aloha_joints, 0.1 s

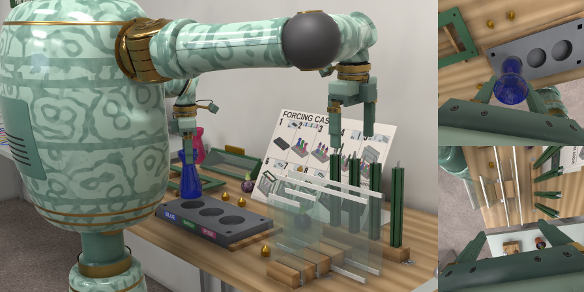R joints 109 77 -106 110 -121 106 -97, 397 -411 318, 0 1 -100, 99 10 0, 110. L joints 53 38 -70 120 102 -123 88, 352 146 179, 0 1 -100, -48 -88 -1, 59. Torso joints 420. Base. Camera -515 -1159 600, 58 78 -24, 79 -61 -5
[0.931, 0.668, -1.227, 2.098, 1.788, -2.150, 1.540, 0.54, 1.902, 1.352, -1.856, 1.925, -2.106, 1.845, -1.695, 1.00, 0.420, 0.000, 0.000, 0.000]

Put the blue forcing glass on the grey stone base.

[0.885, 0.643, -1.218, 2.064, 1.725, -2.129, 1.507, 0.48, 1.900, 1.352, -1.856, 1.925, -2.105, 1.843, -1.695, 1.00, 0.420, 0.000, 0.000, 0.000]
